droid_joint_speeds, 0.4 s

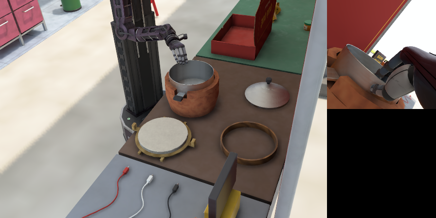R joints 5 13 -14 104 -47 -49 62, 551 -220 172, 62 -25 -74, 66 -36 66, 8, tips 13 26 104, 19 47 107, 2 47 105, -10 51 102, -23 55 91. Torso joints 788. Base. Camera 1547 -1176 1015, -61 49 -63, 68 73 -9

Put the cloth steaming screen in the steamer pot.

[0.01, 0.01, 0.00, 0.02, 0.03, -0.02, -0.03, 0.80, -0.003, 0.001, 0.000, -0.003, 0.006, -0.005, 0.002, 0.007, 0.000, 0.000, 0.000, 0.000, 0.000, -0.008, 0.000, 0.000, 0.000, 0.000, 0.000]
